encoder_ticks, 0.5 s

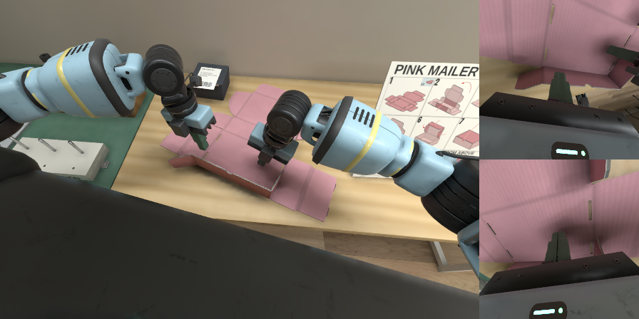R joints 92 12 -84 89 68 -81 88, 477 36 32, 4 17 -98, -20 -96 -17, 0. L joints 95 52 -78 114 86 -82 50, 443 195 97, -3 -21 -98, -19 -96 22, 0. Torso joints 431. Base. Head 16 58. Camera 167 18 526, 51 14 -85, 27 -96 0
3093,2180,1093,3056,2827,1129,3046,0,3131,2635,1156,3347,3023,1117,2614,0,431,0,0,2048,2225,2709

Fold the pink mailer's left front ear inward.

3061,2181,1075,3040,2801,1161,3038,5,3027,2773,1131,3421,2977,1222,2546,0,430,0,0,2048,2224,2709
